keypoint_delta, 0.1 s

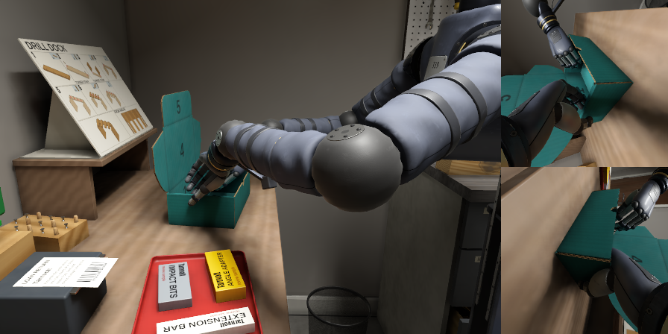R -93 333 1004, -70 69 19, -26 0 -97, 5, tips 12 36 124, 21 56 124, 4 58 124, -13 58 122, -28 59 109. L -123 291 780, -63 77 10, -16 0 -99, 23, tips 13 -28 124, 20 -65 125, 4 -65 125, -13 -67 122, -28 -67 110. Base. Camera 339, 0 27 96, 100 0 0

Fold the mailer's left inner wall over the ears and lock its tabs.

R502510500495495497498495507t501515495i500495498m500498499r501498500l500500500 L493463501530522493532521501t501501500i500500499m500498500r500499500l500497500 B500500500
